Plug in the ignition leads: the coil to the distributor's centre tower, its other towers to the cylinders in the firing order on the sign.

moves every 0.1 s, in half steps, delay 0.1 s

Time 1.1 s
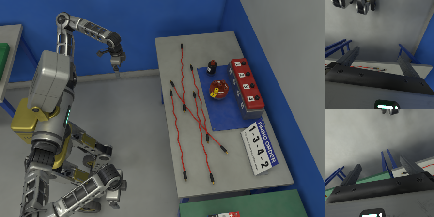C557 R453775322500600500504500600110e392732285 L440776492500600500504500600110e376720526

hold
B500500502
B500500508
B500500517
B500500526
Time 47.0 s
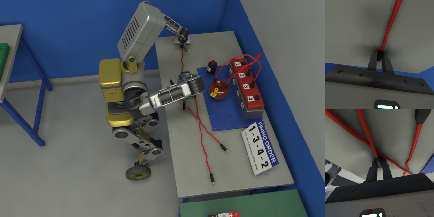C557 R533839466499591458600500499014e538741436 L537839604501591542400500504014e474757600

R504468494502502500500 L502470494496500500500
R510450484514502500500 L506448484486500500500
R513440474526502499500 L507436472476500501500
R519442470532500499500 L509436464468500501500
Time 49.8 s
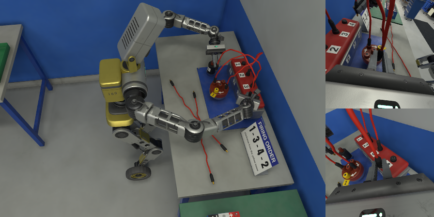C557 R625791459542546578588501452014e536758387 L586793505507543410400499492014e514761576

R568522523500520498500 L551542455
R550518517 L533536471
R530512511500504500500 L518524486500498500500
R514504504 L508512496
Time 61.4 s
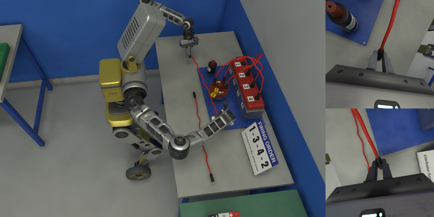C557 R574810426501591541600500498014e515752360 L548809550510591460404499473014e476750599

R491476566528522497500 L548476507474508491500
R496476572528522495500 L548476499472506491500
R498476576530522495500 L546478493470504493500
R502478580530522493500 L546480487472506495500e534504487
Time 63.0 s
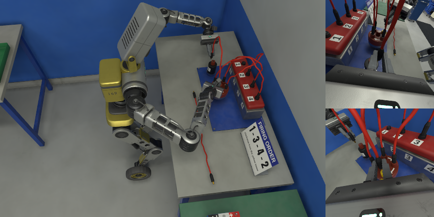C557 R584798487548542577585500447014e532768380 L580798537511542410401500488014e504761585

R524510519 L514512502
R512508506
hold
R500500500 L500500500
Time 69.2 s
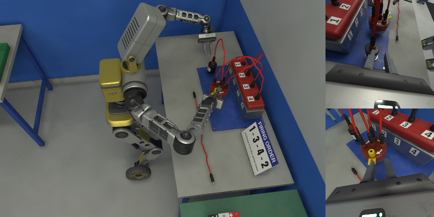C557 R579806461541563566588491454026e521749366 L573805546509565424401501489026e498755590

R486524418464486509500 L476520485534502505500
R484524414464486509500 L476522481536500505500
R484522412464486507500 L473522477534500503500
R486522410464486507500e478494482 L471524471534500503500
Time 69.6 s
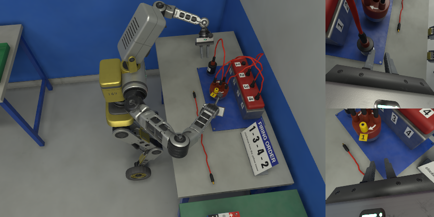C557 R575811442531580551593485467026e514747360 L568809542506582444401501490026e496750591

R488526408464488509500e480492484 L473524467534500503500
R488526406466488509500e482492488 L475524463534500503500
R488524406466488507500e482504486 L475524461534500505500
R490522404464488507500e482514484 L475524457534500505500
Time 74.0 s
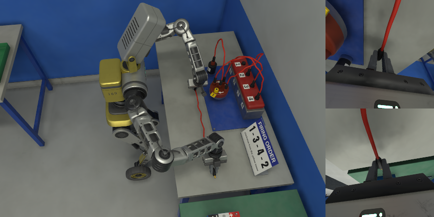C557 R565822362504594467599500515014e498754350 L550819498496594532401500487014e525733543

R509430564534502505500 L495418554468496497500
R511434570532502505500 L497420558466498497500e432472615
R512438574532502503500 L499422562466500495500
R514440578534504503500 L505424566468500495500
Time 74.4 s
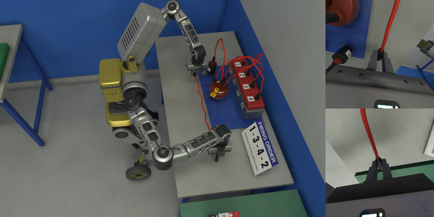C557 R567806376501600491599500513014e501751351 L549801511499600508401500485014e510727568

R514442582534504505500 L509426568468500497500
R516448586534504505500 L515428570468500497500
R514452588534502503500 L521432570466500495500
R514454588536504503500 L530434571466500495500
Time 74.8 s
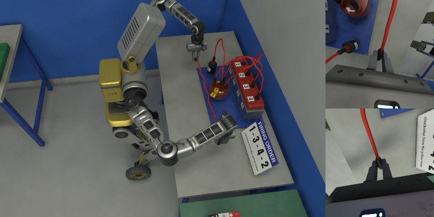C557 R570794394497599517599501511014e507748355 L551785525502598483401500485014e495732585

R514458590536504503500 L537438569466500495500
R514466596536504503500e522492518 L547444563466498495500
R512470602538506503500 L557450555466494495500e496512506
R508474604538506501500 L565458543464492493500e514508496
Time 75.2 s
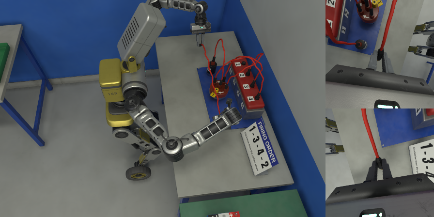C557 R573785415496590543600500508014e512747359 L560772540507590457401500484014e491736590

R506480604536506501500 L571468533466490493500
R506486604534506501500 L576476520468486493500
R506492602534504501500 L582484512468482491500
R504498598534504501500 L582494502470480491500
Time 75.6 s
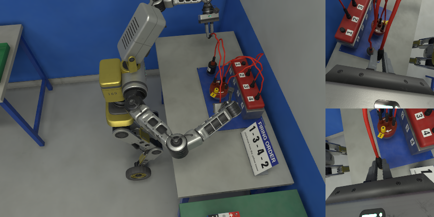C557 R574781438497576565600500504014e517749362 L576765546515576437403499476014e498739586

R504502594532506501500 L582502494472480491500
R506506586530506499500 L582508488472478489500
R506510582530506499500e520524518 L580516482474476489500
R508516580528506499500e522526522 L580524476476474489500
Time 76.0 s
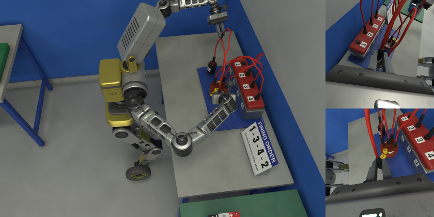C557 R576782458500559581600500500014e522755366 L594766545531559426408500461014e506746582

R512520576524506499500e527532527 L581532472478472486500
R514528572520506500500e527536533 L583544468484470488500
R515536566514504498500e527534535 L583554464488470492500
R515546554508504498500e525530535 L577562460494472494500
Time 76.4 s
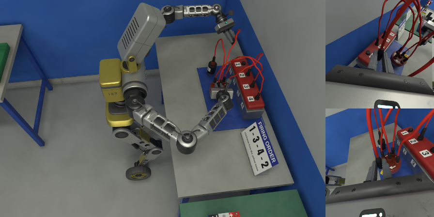C557 R578787474503544590600500496014e528762373 L612774538551545427418500443014e513754577

R515550542504504500500e519526530 L571570460498476498500
R513550530500504500500 L557570465500484500500
R510546518 L545562469502490500500
R506534510 L530544479502494500500
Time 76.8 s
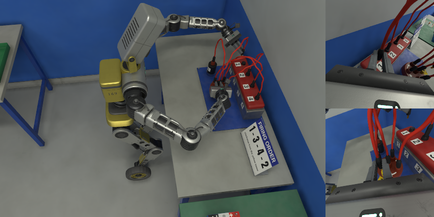C557 R581798483506542591600500493014e531767379 L626789531562542434427499431014e521762566

R502520504 L518528488
R500508500 L508512496
L502504498
hold
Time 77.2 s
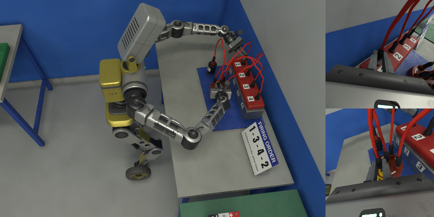C557 R582802484506542590600500493014e532769380 L630794528563543436429500430014e523764562

hold
hold
R498504500 L498504498
R498510500 L498508498
R500514500 L500512500
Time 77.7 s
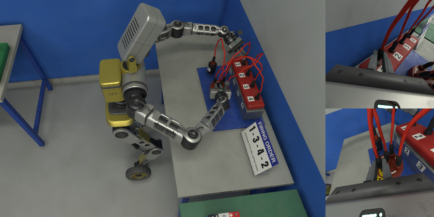C557 R581803484506542590600500493014e531769380 L629795528563543436429500430014e523764562

R500514500 L500512500
R500516500 L500518498
R500520500 L500520500
L498518500
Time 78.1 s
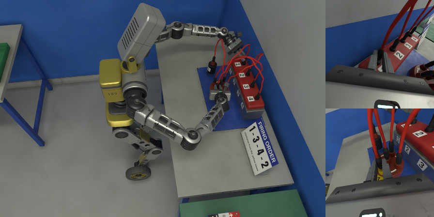C557 R582806484506542591600500493014e531772380 L630797528564542436429500430014e523766561

L498514500500500502500
R500510500
hold
R500512500 L498512498
R500522500496500502500 L498522500504502504500
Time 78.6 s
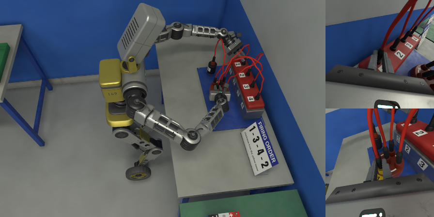C557 R582806484506541591600500493014e531772380 L630798528564541436429500429014e523767562

R500532500492500502500 L498536500506502506500
R500540500490500502500 L498544500506500510500
R500542498490500502500 L498550500506500510500
R500548498488498502500 L498552500508502510500
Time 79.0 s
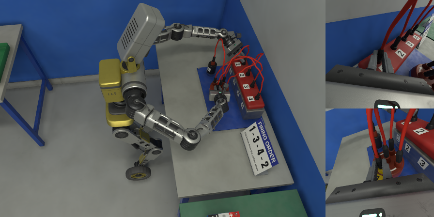C557 R582807484507542590600499493014e532772381 L630799528564542436429501429014e523768560

R500554498 L498558500508502512500
L498560500
R500552498 L498556500
R500536500492500504500 L498538500504502508500
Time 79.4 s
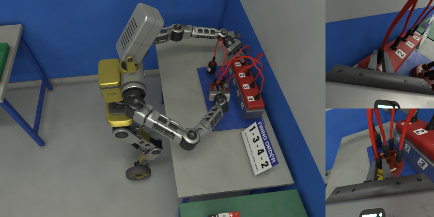C557 R582807484507542591600498493014e532773381 L630799528565542436430501429014e524768559

R500520500498500504500 L498518500502502504500
R500516500498498502500 L498514500502502504500
hold
hold
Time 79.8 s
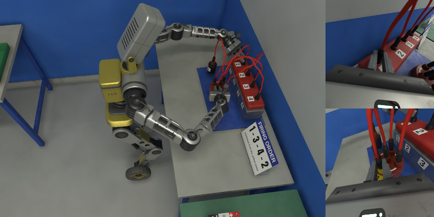C557 R582807484507541591600499493014e531773380 L630799528565541436429500429014e523768561

R500506500498500500500 L500504500500502502500
R500496500500500500500 L500496500500500500500
R500494500 L500494500
hold
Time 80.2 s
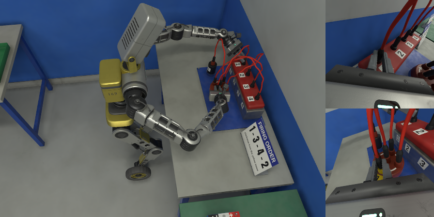C557 R582807484506541591600499493014e531773380 L630799528564541436429500429014e522768562

hold
R500494500502500500512 L500494502500500500512
hold
L498500500
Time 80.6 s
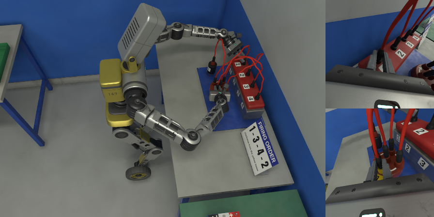C557 R582806484506541591600499493026e531773380 L630798528564542436429500429026e523767562

hold
R500500492 L494500506e492492512
R497490476 L480490518e481486536
R495480454 L467480533e463484559
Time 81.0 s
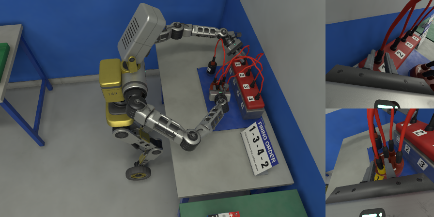C557 R582806482506541591600500493026e530772378 L629798529564542436429500429026e521765565

R495472432 L451472547e452478573
R494466422 L443466555e446474573
R494464422 L443464555e443474565
R495476442 L459474539
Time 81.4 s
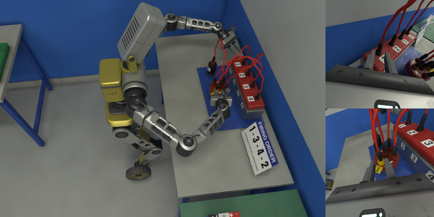C557 R580799468507541591600499493026e523768368 L618791540565542436430500429026e509760581

R497490474 L482490518
hold
L500502500
hold
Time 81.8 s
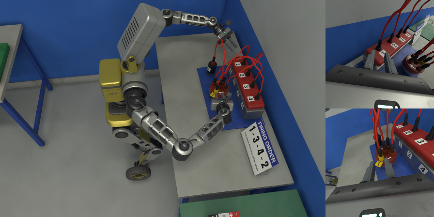C557 R580796462506541591600499493026e521768366 L614789544564542436429500429026e507759583

hold
hold
hold
hold
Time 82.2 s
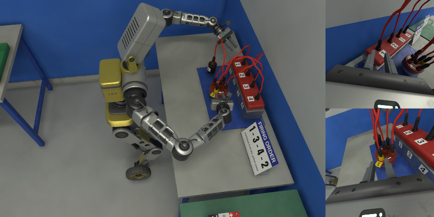C557 R580797462506541591600499493026e521768366 L614789543564542436429500429026e507759583

hold
hold
hold
hold
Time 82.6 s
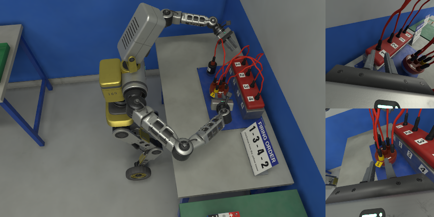C557 R580797462506541591600499493026e521768366 L614789543564542436429500429026e507759583

done
